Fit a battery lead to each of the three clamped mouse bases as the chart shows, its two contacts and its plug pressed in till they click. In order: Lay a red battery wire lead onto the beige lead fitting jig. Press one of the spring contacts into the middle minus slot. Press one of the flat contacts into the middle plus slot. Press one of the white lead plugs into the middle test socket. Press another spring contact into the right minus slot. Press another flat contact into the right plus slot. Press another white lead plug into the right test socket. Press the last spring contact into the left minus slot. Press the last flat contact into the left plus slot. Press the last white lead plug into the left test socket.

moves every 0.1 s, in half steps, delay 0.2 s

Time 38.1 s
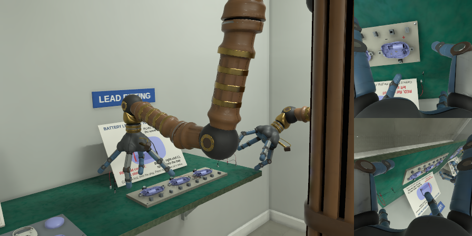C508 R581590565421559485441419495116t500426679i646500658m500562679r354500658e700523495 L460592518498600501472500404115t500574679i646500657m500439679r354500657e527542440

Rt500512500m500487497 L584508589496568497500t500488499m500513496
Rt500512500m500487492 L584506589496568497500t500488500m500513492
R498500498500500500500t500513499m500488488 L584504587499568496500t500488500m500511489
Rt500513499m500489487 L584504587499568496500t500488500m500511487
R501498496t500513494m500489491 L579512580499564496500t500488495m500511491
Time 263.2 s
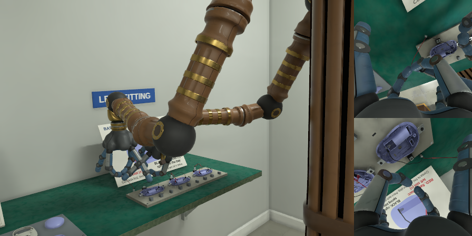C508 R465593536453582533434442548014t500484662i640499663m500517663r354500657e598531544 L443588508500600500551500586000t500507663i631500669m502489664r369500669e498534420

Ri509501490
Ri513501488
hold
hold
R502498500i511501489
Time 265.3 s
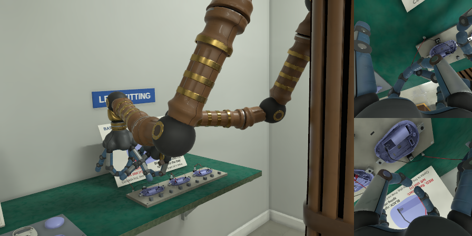C508 R464594536453582533433443548014t500484662i650500654m500517663r354500657e599535534 L443588508500600500551500586000t500507663i631500669m501490663r369500668e498534420

Ri494501505e498506471
Ri495502505e498504473
Ri495502504e498504475
Ri496502504e495504477 Lt500497498m499504497
Re495504477
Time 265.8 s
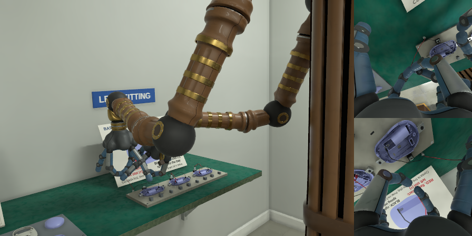C508 R464594536453582533433443548014t500484662i646500657m500517663r354500657e601538526 L443588508500600500551500586000t500507663i630500669m501490663r370500669e498534420

Re495502479
Ri497501502e493500481
Ri495501504e492500483
Ri496502503e492500483
R506500499
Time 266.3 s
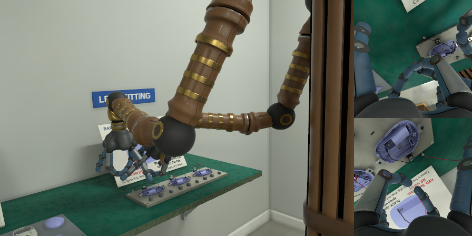C508 R464594536453582533433443547014t500484662i646500658m500517663r354500657e601539519 L443588508500600500551500586000t500507663i630500669m501490663r370500669e498534420

R513498496i498502502
R532492501500502500500i498501502 Lr499500500
R558488506i501500499
R585486511500494502500i503499498 L506498499500510500500
R604486509499484504500 L512500500500524500500
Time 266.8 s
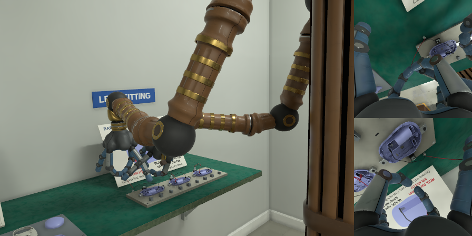C508 R469593537453582533434443548014t500484662i643502661m500517663r354500657e608541515 L443588508500600500551500586000t500507663i630500669m501490663r369500669e498534420

R607492498497476508500 L518500501500538500500e486494488
R599496484499470510500i501499499 L522500501500550500500e480490483
R596500478500466512500e617498446 L524502500500558500500e479488481
R603502475500462514500e626488456 L524504500500564500500e477486478
R617502475501458518500e640478454 L526504502500568498500e473484480
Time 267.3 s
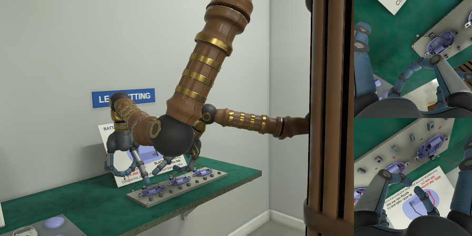C508 R495590535443579521429439535014t500484662i646500658m500517663r354500657e640544499 L447589508500600500577501564000t500507663i630500669m501490663r369500669e495532416

R621500477503460523500 L530502502500570498500e469480479
R617500473504460525500 L530502502500570500500e467478479
R613500472506462525500 L528502502500568500500e464476481
R607500475506466525500 L526504502500566498500e464474485
R590500481505474523500 L526506502500568498500e462474484
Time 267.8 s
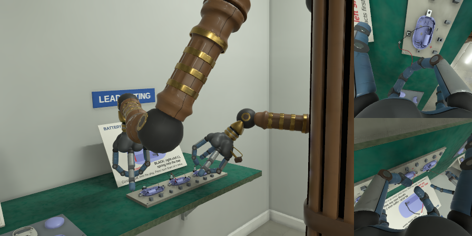C508 R525590527426567498433426506014t500484662i646500657m500517663r354500657e677535490 L454590509499600500600501502000t500507663i630500669m501490663r369500669e487527410

R567500488505482519500 L530506500500570498500e462472486
R540502492502488512500 L532512501503570496500e466472485
L530520500505568493500e470474485
L527530498507556493500e482482487
L521534497507538493500
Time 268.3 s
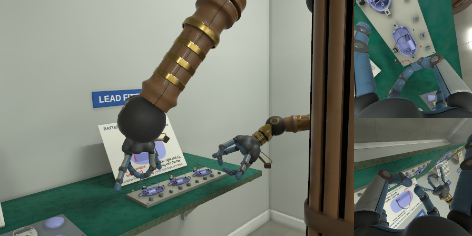C508 R543590523418555486446416491014t500484662i646500657m500517663r354500657e695527498 L462593509501600501579500439000t500507663i630500669m501490663r369500669e477519406

L512530498505520495500
L508520499
L504508501
L502502500500500500500
hold
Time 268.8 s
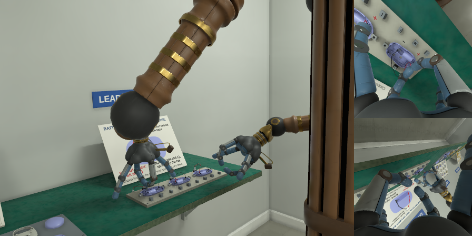C508 R542590523418555485446416491014t500484662i646500657m500517663r354500657e695526498 L466601509506600504561500421000t500507663i630500669m501490663r369500669e477519404

R502498498 L500498498
hold
hold
L502500498500494500500
L502504498500488502500
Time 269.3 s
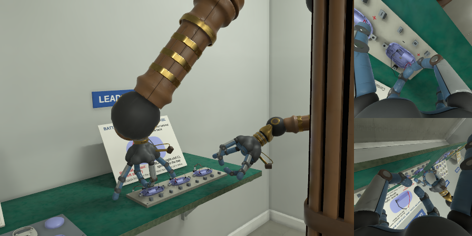C508 R543590523418555485446416491014t500484662i646500657m500517663r354500657e695526498 L466601509506600504561499421000t500507663i630500669m501490663r369500669e477519404

L502504498500486502500
L504504499500486502500
hold
hold
hold
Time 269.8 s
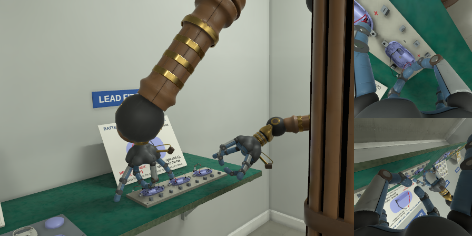C508 R543590523418555485446416491014t500484662i646500657m500517663r354500657e695526498 L466603509504600504569500428000t500507663i630500669m501490663r369500669e480521404

L502500498
L500502498
L500504500
L502504500
hold
hold
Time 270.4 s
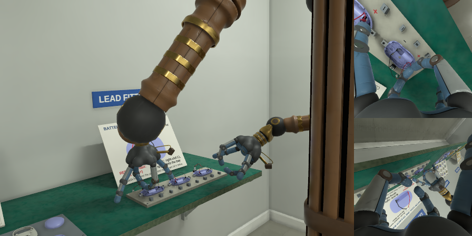C508 R543590523418555485446416491014t500484662i646500657m500517663r354500657e695526498 L466603509504600504569500428000t500507663i630500669m501490663r369500669e480521404

L500500498m499505497
Lt500495496i497500502m499508494r503500502
L500504498t500494495i495500503m499510493r508500505
L500508498i494500504r508500505
L500510498i494500504r508500505
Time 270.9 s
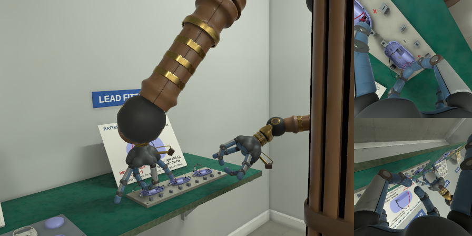C508 R543590523418555485446416491014t500484662i646500657m500517663r354500657e695526498 L466604509504600504569500428000t500507663i629500669m501490663r370500670e480521404

L500512498i493500504r506500503
L502512498i492500504r505500502
L502512498
L502510498i496500502r504500501
L502510498
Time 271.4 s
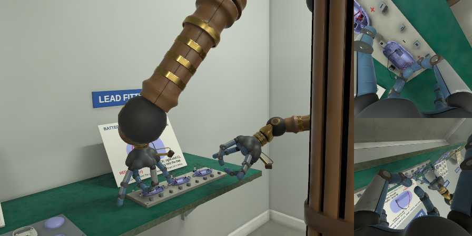C508 R543590523418555485446416491014t500484662i646500657m500517663r354500657e695526498 L466606509504600504569500428000t500507663i619500675m501490663r381500676e480521404

hold
hold
hold
L502506498
L502502498
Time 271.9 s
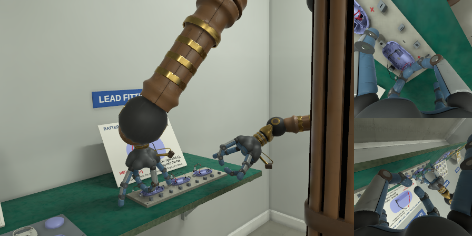C508 R543590523417555485446416491014t500484662i646500657m500517663r354500657e695527498 L466606509504600504569500428000t500507662i616500677m501490663r385500677e480521404

L502498498
L502494498
L502492500
L502492500
L502492498
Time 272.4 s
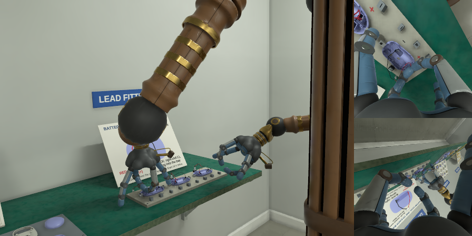C508 R543590523418555485446416491014t500484662i646500657m500517663r354500657e695526498 L466606509504600504569500428000t500507663i616500677m501490663r385500677e480521404

hold
hold
hold
L502496500505508497500
L500496498509516491500
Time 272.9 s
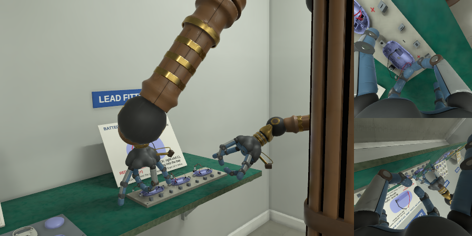C508 R543590523418555485446416491014t500484662i646500657m500517663r354500657e696526498 L466605509504600504569500428000t500507663i616500677m500490664r385500677e480521404

L500496498512520490500
L500496498512520490500
L502496498507512493500
hold
hold
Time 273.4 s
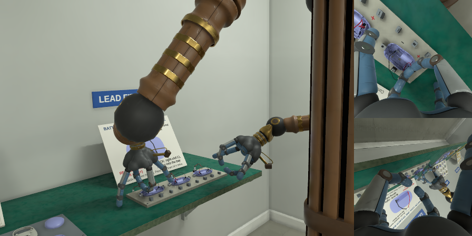C508 R543590523418555485446416491014t500484662i646500657m500517663r354500657e696526498 L465605509513599511558501418000t500507663i616500677m500490664r385500677e479519401

hold
Lt500497496i507500496m500506494r492500497
Lt500504498i517500491m500499497r480500490
Lt500508499i523500486m500494499r476500486
Lt500509501i520500487m500492501r482500488
Li515500489m500494502r489500491
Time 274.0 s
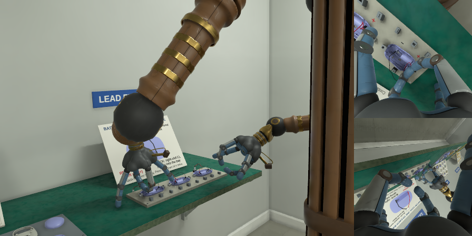C508 R543590523418555485446416491014t500484662i646500657m500517663r354500657e696526498 L466605509513598511557501418000t500509661i627500671m500491661r371500671e479519401

Lr492500493
hold
hold
Li502500498
hold
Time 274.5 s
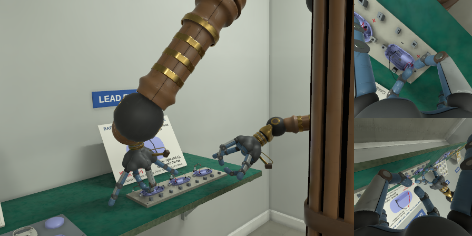C508 R543590523418555485446416491014t500484662i646500657m500517663r354500657e695526498 L466605509513598511557501418013t500517663i644500659m500484663r354500658e479519401

hold
L502488500
L500474502500502500500
L488462510499512504500e468478511
L477458521499526508500
L465470533496538512500
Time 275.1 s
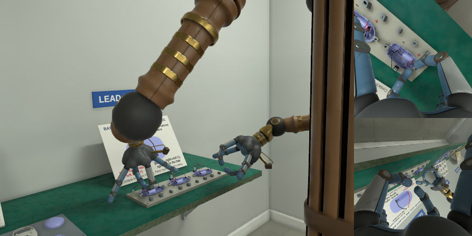C508 R543590523418555485446416491014t500484662i646500657m500517663r354500657e695526498 L464600510512599510554502416013t500517663i644500659m500484663r354500658e476517401

L455486542496548514500
L448496549496556514500
L446502549494556513500
L458518538494544511500
L472532526497530510500
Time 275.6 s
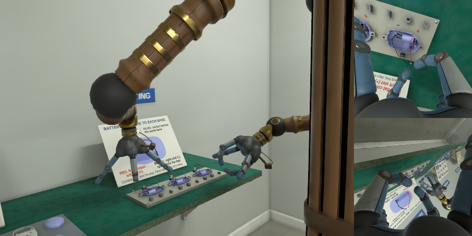C508 R542590523418555485446416491014t500484662i646500657m500517663r354500657e695526498 L451597521504600502509501400013t500517663i644500659m500484663r354500658e460505419

L488530510499516506500e494494527
L500520500
L503510496
hold
hold
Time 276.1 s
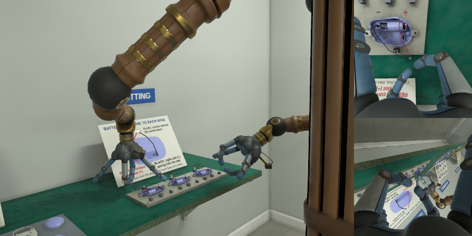C508 R543590523418555485446416491014t500484662i646500657m500517663r354500657e696526498 L447603525500600499495500400013t500517663i644500659m500484663r354500658e458503426

hold
L504504501
L506510499
L510520497
L510526497
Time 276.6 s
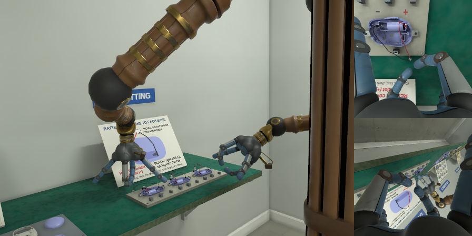C508 R543590523418555485446416491014t500484662i646500657m500517663r354500657e696526498 L447605525500600500495500400013t500517663i644500659m500484663r354500658e459504426

L512524500
L512518500
L508510499
L504504499
hold
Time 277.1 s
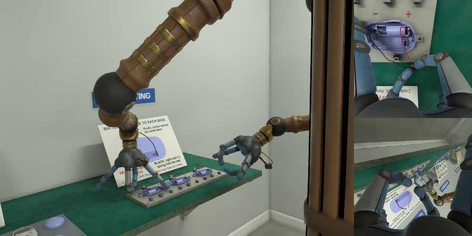C508 R543590523418555485446416491014t500484662i646500657m500517663r354500657e696526498 L450611525500600500495500400013t500517663i644500659m500484663r354500658e461507427

hold
Lt500500501
hold
hold
hold
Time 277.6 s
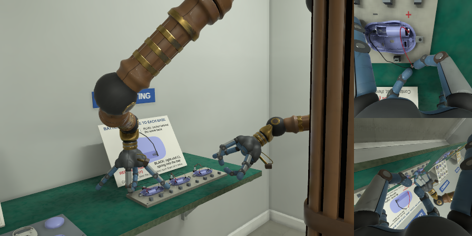C508 R543590523418555485446416491014t500484662i646500657m500517663r354500657e696526498 L450611525500600500495500400012t500516662i644500659m500484663r354500658e461507427

hold
Lt500501501
Lt500496501i502500498m500504500
L504502499m500505500
Lt500495500m500505500
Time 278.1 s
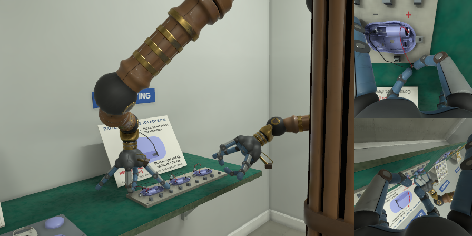C508 R543590523418555485446416491014t500484662i646500657m500517663r354500657e696526498 L450611525500600500495500400011t500515663i644500659m500484663r354500658e461507427

Lt500496501m500505500
L504500501t500496501m500505500
Lt500499501m500501500
Lt500499499i501500499m500505497r502500502
Lt500498498i498500501m500506495r507500506
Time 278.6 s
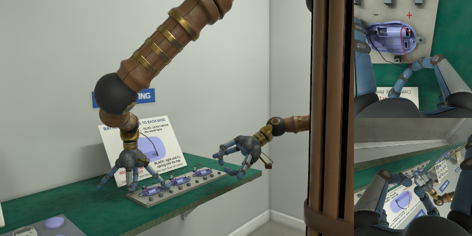C508 R543590523418555485446416491014t500484662i646500657m500517663r354500657e696526498 L450611525500600500495500400000t500508663i643500660m500489665r354500658e462507427

R494498499502502500500 L502500498i496500503m500506496
R481498495502506500500 L502496498i497500503r507500506
R459498490500514498500 L500492498i498500502r506500505
R432498484498522498500 L498486498
R414494483500528498500e428532455 L502472498500492500500i499500501r501500501
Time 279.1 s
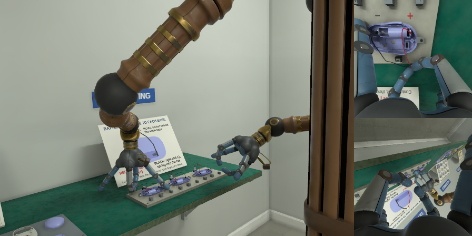C508 R538590522417555490445417494014t500484662i646500657m500517663r354500657e691529493 L450610525500600500495500400000t500508663i638500665m500490663r362500664e461507426

R408492482502530500500e429530473 L506456499500478500500
R419492484502526502500e434524478 L514448502500464500500
R445494488500518502500e447516474 L522450503500454500500
R471496494500512502500e467508479 L528462504500450498500e513516492
R492498497e485502490 L536478503501448496500e523524495
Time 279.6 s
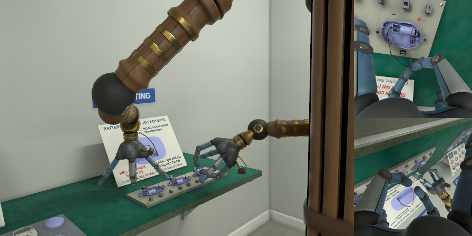C508 R515589519417555510446416506014t500484662i646500657m500517663r354500657e674536484 L452599525500600500520500402000t500508663i637500666m500491663r364500666e462508423

L538492504503446496500e533534495
L536502503503448494500
L530512502501458496500
L518522501500476498500
L510526501500490500500
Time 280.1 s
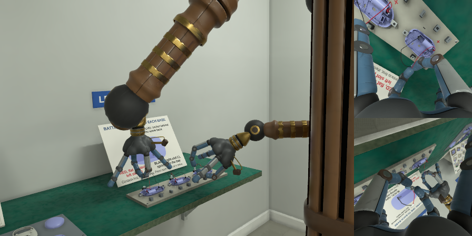C508 R514588519417554512446416508014t500484662i646500657m500517663r354500657e672536483 L461598526504600503564500423000t500508663i637500666m500491663r364500666e471516421

L506518501
L502510498
hold
hold
hold
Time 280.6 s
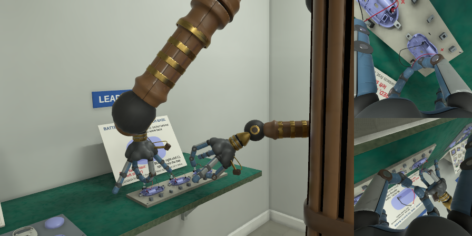C508 R514588519417554512446416508014t500484662i646500657m500517663r354500657e672536483 L462603526504600503567500426000t500508663i637500666m500491663r364500666e473519421

L504500501500498500500
L504502503
L504504503500498500500
L504504501500496500500
L504502501
hold
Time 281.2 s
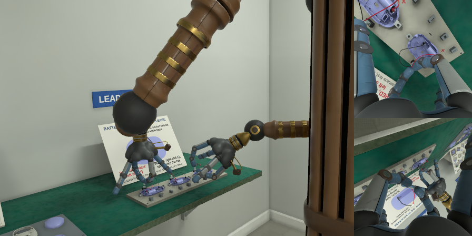C508 R514588519417554512446416508014t500484662i646500657m500517663r354500657e672536483 L462604526504600503568500427000t500508663i637500666m500491663r364500666e474519422

hold
L502500498
L502504498
L500504498
L500502498
hold
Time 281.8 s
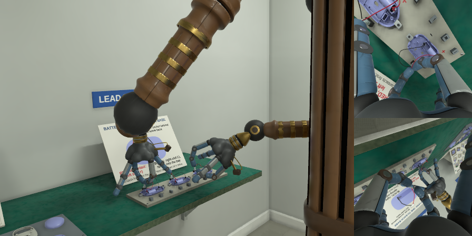C508 R514588519417554512446416508014t500484662i646500657m500517663r354500657e672536483 L462605526504600503569500428000t500508663i637500665m500490663r364500666e474519422

L502500500
hold
hold
L502498498500500502500
hold
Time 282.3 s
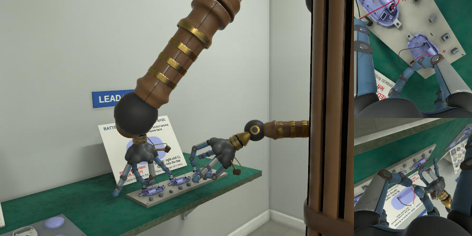C508 R514588519417554512446416508014t500484662i646500657m500517663r354500657e672536483 L462605526504600503569500428000t500508663i637500665m500491663r364500666e474519422

L500500498497502504500
L499502496495502503500
L498504498
L500506498
L502506498500500502500
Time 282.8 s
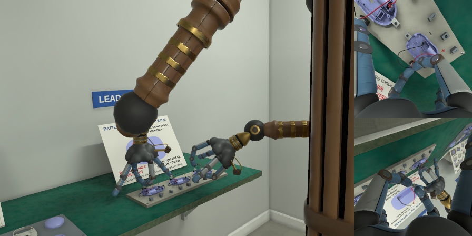C508 R514588519417554512446416508014t500484662i646500657m500517663r354500657e672536483 L461606526502600501568499427000t500508663i638500665m501491663r364500666e474519423

L504506501
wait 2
L504504501
L504500501
L504498501
L504496501
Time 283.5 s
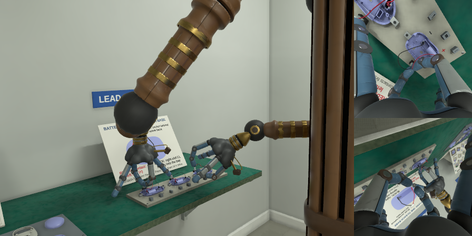C508 R514588519417554512446416508014t500484662i646500657m500517663r354500657e672536483 L461606525502600501568500427000t500509662i638500664m500491663r364500666e474519422

L504494501e493494503
L504492501
hold
hold
hold
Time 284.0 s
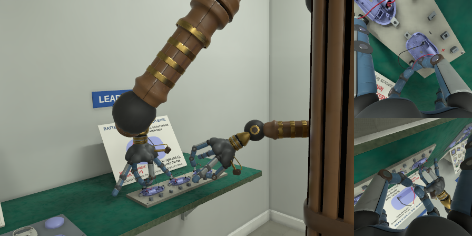C508 R514588519417554512446416508014t500484662i646500657m500517663r354500657e672536483 L461605525501600501568500427000t500508663i637500665m500490664r364500666e473519423

L502496498505496495500
L502496498510492489500
L500498498512490486500
L500498498512492488500
L502498498507496493500
hold
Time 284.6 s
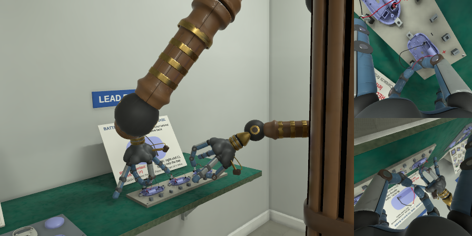C508 R514588519417554512446416508014t500484662i646500657m500517663r354500657e672536483 L461605526510599508572499431000t500508662i637500665m500491663r364500666e477521418

hold
R502484500 Lt500499499m500503497
R506466501 Lt500504500i504500497m500499498r496500496
R524448514500504498500 Lt500508500i506500495m501493499r492500493
R548436531499506496500 L502494498t500509501m500492500r491500492
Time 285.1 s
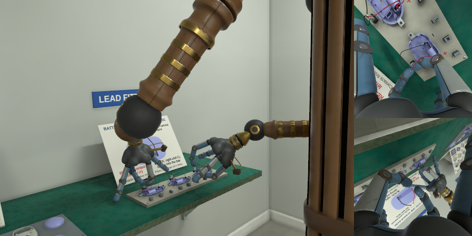C508 R514586519417554512446416508014t500484662i646500657m500517663r354500657e673535482 L461605526511599510573499432000t500508662i637500665m499491663r363500666e477521418

R572444549499510496500 L504482499i505500496m500493501r490500491
R590460562499512496500 L504466501i505500496m500496501r493500494
R597468567499514496500 L502442500t500501500r497500497e482484497
R597468567499514496500 L502420498r495500496e477480489
R597468567499514496500 L503410482509504507500i502500498r498500498e490486460
